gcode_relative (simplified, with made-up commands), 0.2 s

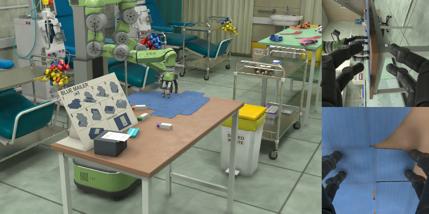R 520 -48 17, 1 0 -100, 0 100 0, 102, tips 19 -59 147, 18 60 147, -18 58 147, -18 -59 146. L 361 194 2, 25 -96 -11, -3 11 -99, 38, tips 18 27 146, 18 -27 146, -18 -27 146, -18 27 146. Base. Camera 1569 -2400 794, -41 86 -32, 90 43 0

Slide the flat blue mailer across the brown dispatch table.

T1 G91 G1 X-1.9 Y1.7 Z2.9 A0.0 B0.0 C0.0 S102.7
T2 G91 G1 X-0.1 Y0.3 Z0.0 A0.0 B0.0 C0.0 S38.3
